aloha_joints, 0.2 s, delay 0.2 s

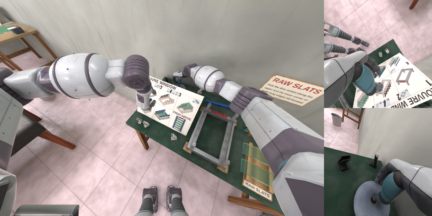R joints 71 25 -74 53 69 -40 -4, 896 -135 21, 0 -1 -100, 86 50 0, 31, tips 22 32 153, 33 81 154, 9 85 155. L joints 84 45 -83 134 67 -87 -120, 514 52 275, 69 -37 -63, 56 -29 78, 25, tips 21 -35 153, 34 -81 154, 9 -81 154. Torso joints 555. Base. Head 0 54. Camera 118 0 725, 58 0 -81, 0 -100 0
[1.474, 0.777, -1.446, 2.339, 1.175, -1.524, -2.091, 0.21, 0.021, -0.035, 0.153, 0.034, -0.081, 0.154, 0.009, -0.081, 0.154, 1.236, 0.428, -1.290, 0.928, 1.202, -0.697, -0.069, 0.26, 0.022, 0.032, 0.153, 0.033, 0.081, 0.154, 0.009, 0.085, 0.155, 0.555, 0.000, 0.000, 0.000, 0.002, 0.951]

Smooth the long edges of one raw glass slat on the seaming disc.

[1.475, 0.777, -1.446, 2.342, 1.175, -1.525, -2.089, 0.22, 0.022, -0.035, 0.153, 0.034, -0.081, 0.154, 0.009, -0.081, 0.154, 1.250, 0.447, -1.286, 0.970, 1.188, -0.721, -0.041, 0.14, 0.024, 0.051, 0.148, 0.032, 0.076, 0.153, 0.009, 0.075, 0.151, 0.555, 0.000, 0.000, 0.000, 0.002, 0.951]
